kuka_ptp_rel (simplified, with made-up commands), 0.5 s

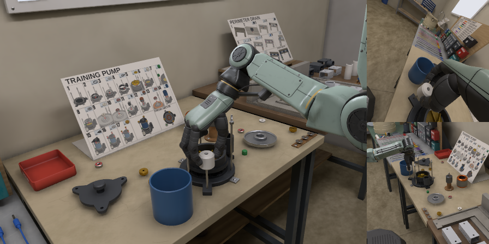R joints 5 -9 112 38 -96 -76, 398 103 118, 0 1 -100, 21 98 2, 35, tips 19 30 148, 31 84 150, 8 84 150, -14 52 68. Torso joints 820. Base. Camera -148 509 516, 78 -48 -40, -55 -83 -6

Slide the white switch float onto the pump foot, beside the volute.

PTP_REL {A1 0.09, A2 -0.20, A3 -9.40, A4 -0.12, A5 7.57, A6 -5.94}
GRIP(19.6)
SET_thumb({thumb_x 1.3, thumb_y 3.9, thumb_z -0.3})
SET_index({index_x -0.4, index_y -2.2, index_z -0.2})
SET_middle({middle_x -1.1, middle_y -2.0, middle_z -1.0})
